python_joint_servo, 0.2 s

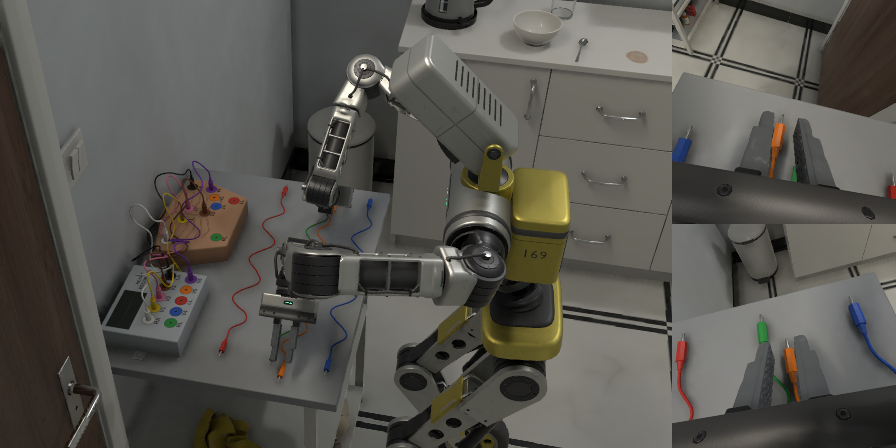R joints 103 26 -128 109 85 -104 -6, 382 -264 48, -3 -75 -66, -100 6 -2, 21. L joints 105 22 -130 105 84 -101 -13, 408 255 47, 3 75 -66, 100 -3 1, 20. Torso joints 361. Base. Camera 135 1433 1436, 11 -75 -65, -99 -15 1
right.servo_j([1.805, 0.453, -2.236, 1.903, 1.477, -1.817, -0.112])
right.gripper.move(0.021)
left.servo_j([1.832, 0.388, -2.272, 1.835, 1.460, -1.756, -0.219])
left.gripper.move(0.020)
torso.move(0.361)
base.move(0.000, 0.000, 0.000)

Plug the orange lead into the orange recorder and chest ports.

right.servo_j([1.783, 0.429, -2.249, 1.883, 1.467, -1.823, -0.116])
left.servo_j([1.808, 0.366, -2.284, 1.814, 1.450, -1.760, -0.222])
